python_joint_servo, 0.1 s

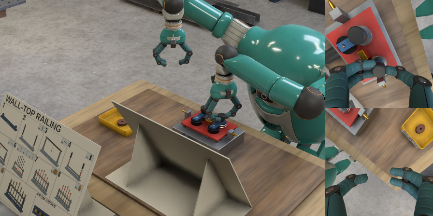R joints 149 87 -90 114 122 -99 96, 416 -241 192, -1 0 -100, 79 -61 -1, 44, tips 0 -31 129, 12 30 131, -12 30 131. L joints 123 49 -66 107 -75 100 -116, 438 37 105, 0 1 -100, -92 39 0, 16, tips 0 19 129, 12 -14 130, -12 -15 131. Torso joints 363. Base. Camera 1591 1067 1082, -56 -65 -52, -76 65 1
right.servo_j([2.595, 1.527, -1.577, 1.993, 2.129, -1.732, 1.677])
right.gripper.move(0.044)
right.move_thumb(0.000, -0.031, 0.129)
right.move_index(0.012, 0.030, 0.131)
right.move_middle(-0.012, 0.030, 0.131)
left.servo_j([2.150, 0.859, -1.149, 1.863, -1.316, 1.738, -2.018])
left.gripper.move(0.016)
left.move_thumb(0.000, 0.019, 0.129)
left.move_index(0.012, -0.014, 0.130)
left.move_middle(-0.012, -0.015, 0.131)
torso.move(0.363)
base.move(0.000, 0.000, 0.000)

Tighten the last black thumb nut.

right.gripper.move(0.043)
left.servo_j([2.150, 0.860, -1.150, 1.860, -1.314, 1.738, -2.009])
left.gripper.move(0.001)
left.move_thumb(0.000, 0.006, 0.122)
left.move_index(0.012, -0.004, 0.125)
left.move_middle(-0.012, -0.003, 0.125)
